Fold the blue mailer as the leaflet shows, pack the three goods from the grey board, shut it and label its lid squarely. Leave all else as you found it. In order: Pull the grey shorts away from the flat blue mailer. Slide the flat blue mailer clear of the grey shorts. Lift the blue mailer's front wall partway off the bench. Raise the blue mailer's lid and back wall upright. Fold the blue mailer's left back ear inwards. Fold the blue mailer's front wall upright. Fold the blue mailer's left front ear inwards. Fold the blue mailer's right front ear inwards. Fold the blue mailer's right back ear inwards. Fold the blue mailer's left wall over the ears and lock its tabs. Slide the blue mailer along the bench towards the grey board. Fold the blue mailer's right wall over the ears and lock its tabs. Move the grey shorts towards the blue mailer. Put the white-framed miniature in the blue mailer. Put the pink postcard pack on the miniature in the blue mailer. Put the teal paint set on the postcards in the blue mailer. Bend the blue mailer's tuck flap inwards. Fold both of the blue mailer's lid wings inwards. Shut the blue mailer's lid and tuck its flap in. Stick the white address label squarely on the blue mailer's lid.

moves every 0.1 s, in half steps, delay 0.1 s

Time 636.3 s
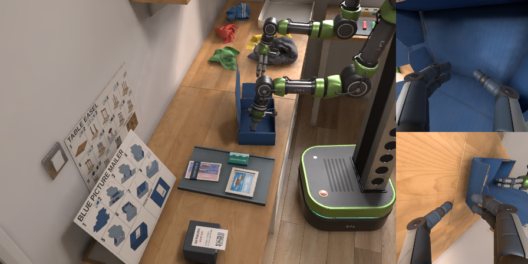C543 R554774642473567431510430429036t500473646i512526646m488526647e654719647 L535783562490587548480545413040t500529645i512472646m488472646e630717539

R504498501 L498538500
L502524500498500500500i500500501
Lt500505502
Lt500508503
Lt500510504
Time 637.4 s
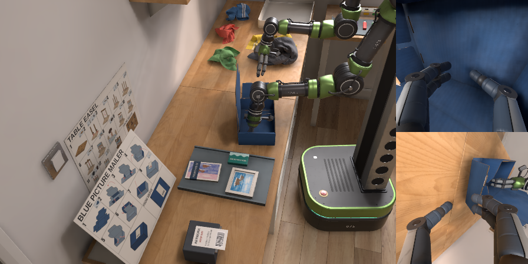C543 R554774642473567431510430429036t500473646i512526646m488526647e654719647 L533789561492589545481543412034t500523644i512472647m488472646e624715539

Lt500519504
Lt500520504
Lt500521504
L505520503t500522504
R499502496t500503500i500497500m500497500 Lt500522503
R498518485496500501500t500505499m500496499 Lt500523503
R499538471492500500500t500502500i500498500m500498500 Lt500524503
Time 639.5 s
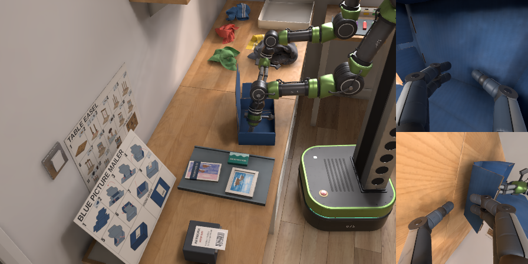C543 R553785631473559424512424436030t500476646i512523646m488523647e653719647 L533788562492589545481543412038t500527645i512472647m488472646e624715540

Lt500531501
hold
hold
R495488480492498500500t500496500i500504500m500504500
R491476461485496501500t500490500i500510500m500510500 Lt500531501
R491464444481494502500
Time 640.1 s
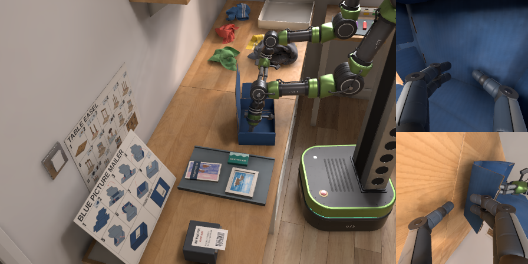C543 R553784630473559424512423437032t500475646i512524646m488524647e652719647 L533788562492589545481543412039t500528645i512472647m488472646e624715540

R494458439481494502500m500507500
R497460435483494502500
R500464432485496502500
R501470428487496501500 Lt500532501
R502476426489498501500
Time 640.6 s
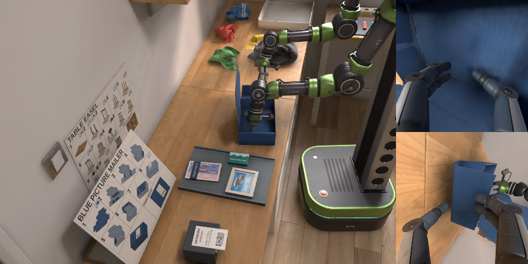C543 R552776618476549416515416447049t500466646i512532646m488533647e652719646 L533788562492589545481543412039t500528645i512472647m488472646e624715540

R500482426
R502490424498500500500i500502501 Lt500532500
R503496422504500499500i500501500
R504502425513502497500
R504508433526506496500
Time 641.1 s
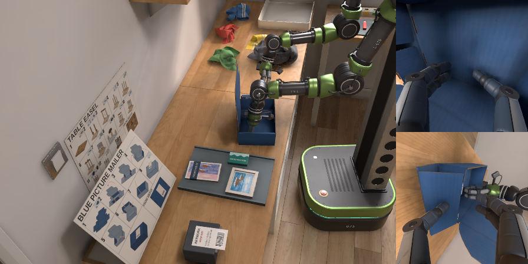C543 R553772604476546414516415450048t500469645i512534647m488533647e654719646 L533788562492589545481543412041t500530645i512472647m488472646e624715540

R503510445536510495500t500497501
R502512459543512494500 Lt500529501
R501514469545512495500t500497500
R500516475547514495500 Lt500529501
R499518479545512495500 Lt500528501
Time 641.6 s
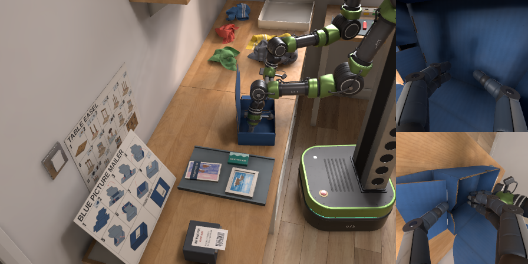C543 R554774594473565429510429431050t500466646i512533646m488533647e653719644 L533788562492589545481543412041t500530645i512472647m488472646e624715540

R499514485534510496500
hold
Lt500527502
hold
Rt500500501 Lt500527502
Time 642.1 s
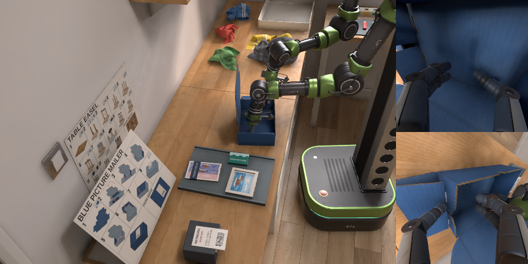C543 R554777592471579446504445417051t500465645i512533646m488533647e650719642 L533788562492589545481543412040t500529645i512472647m488472646e624715540

Lt500527502
R498494501494498499500t500490500i500509500m500509500 Lt500526502
R498476510487496501500t500479499i500517500m500517500
R499460520479494501500t500474498i500518500m500518500
R501450531474494504500t500479498
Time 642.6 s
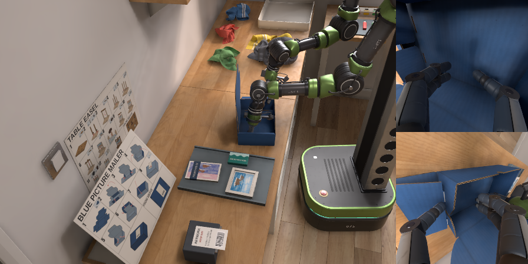C543 R554776593471578444505443418067t500457646i512541647m488541647e650719642 L533788562492589545481543412039t500529645i512472647m488472646e624715540

R501448539472494503500t500486498
R502452550470492505500t500494499 Lt500526502
R502456558468492504500t500499499
R505464565468492504500t500503500
R506470569468492504500t500505501 Lt500525503
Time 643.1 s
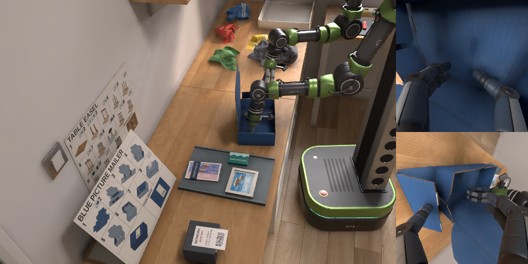C543 R555765601473565429510428431100t500435644i512553647m488553647e656719645 L533788562492589545481543412039t500529645i512472647m488472646e624715540

R509478572470492505500t500506501
R510488575470492505500t500507501
R510496575470492503500t500506501
R509508572470492503500t500504501
R508524568470492503500 Lt500526502
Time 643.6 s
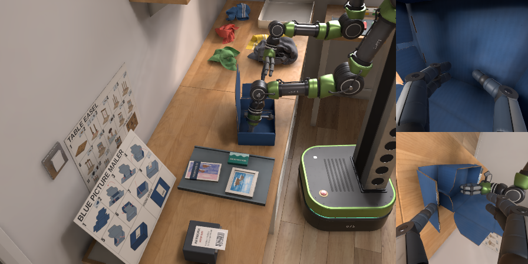C543 R557760616475547415516415449092t500444645i512553647m488553647e659719646 L533788562492589545481543412039t500528646i512472647m488472646e624715540

R505530553476494504500
R504524532
hold
R500504502
Lt500527502
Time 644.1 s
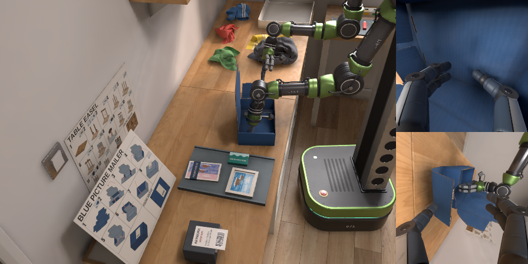C543 R559764626478533408520409463090t500446645i512553647m488553647e657719646 L533788562492589545481543412039t500528646i512472647m488472646e624715540

hold
R497504495t500496500i500504500m500505500 Lt500527501
R498522485496498499500t500490500i500510500m500510500
R498540473494498499500t500491500
R498552465494498501500
R497554460
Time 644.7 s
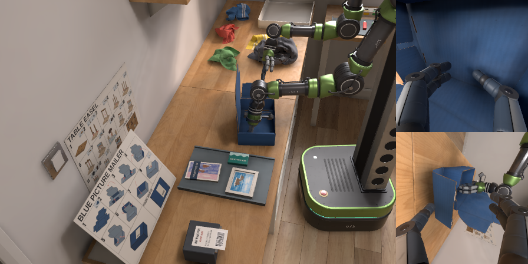C543 R559766624478531408520409464106t500438646i512561647m488561647e656719646 L533788562492589545481543412039t500529645i512472647m488472646e624715540

R497550460
R496544460 Lt500527501
R496534460
R493524461
R495514470
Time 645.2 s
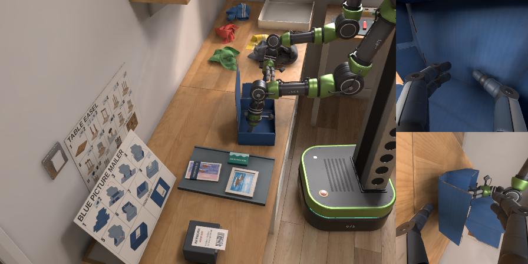C543 R559776616479530407520408466109t500436646i512562647m488562647e655719646 L533788562492589545481543412040t500529645i512472647m488472646e624715540

Lt500527502
hold
hold
hold
R497502489
R495502478
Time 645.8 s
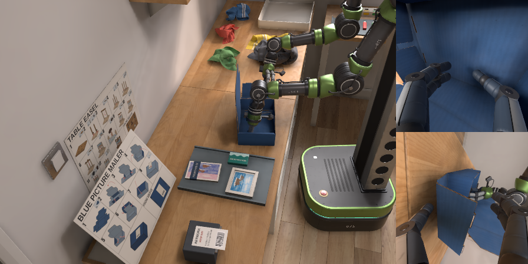C543 R559778613479530407520408466109t500436646i512562647m488562647e655719646 L533788562492589545481543412040t500529645i512472647m488472646e624715540

R493502469
R494500468
R495492470
R494484474
R496474474
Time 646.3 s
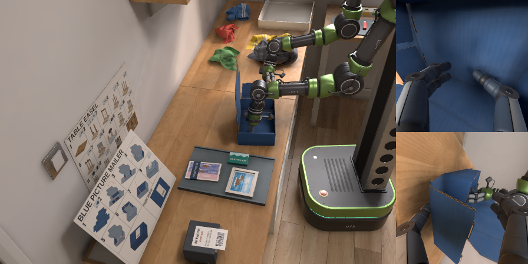C543 R558778608479530407520408466110t500436646i512562647m488562647e655719646 L533788562492589545481543412040t500529645i512472647m488472646e624715540

R494468474
R495464470 Lt500526502
R494466466
R493470461t500502501
R492476457t500503501
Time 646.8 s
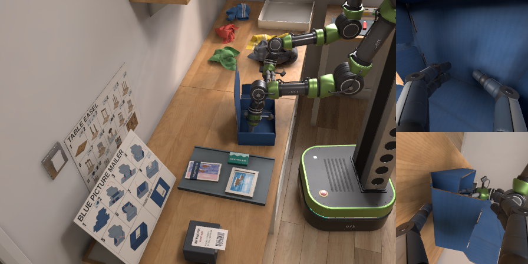C543 R557771603478530407520408465111t500434645i512562647m488562647e656719646 L533788562492589545481543412040t500529645i512472647m488472646e624715540

R491484454
R491488454
R492494465
Rt500502500
hold
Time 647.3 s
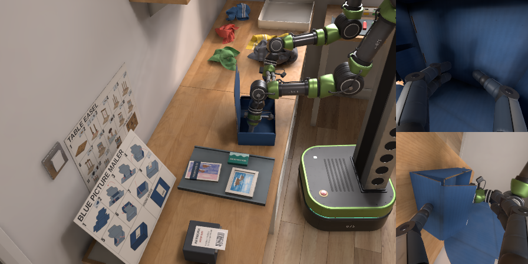C543 R556768596478531407520408465110t500436646i512562647m488562647e656719646 L533788562492589545481543412040t500529645i512472647m488472646e624715540

hold
hold
R497502495502500499500t500510500i500492500m500492500
R495506495507502498500t500513500i500488500m500489500
R495506495511502499500t500513500i500488500m500489500
R495508495513504499500t500513501i500488500m500489500
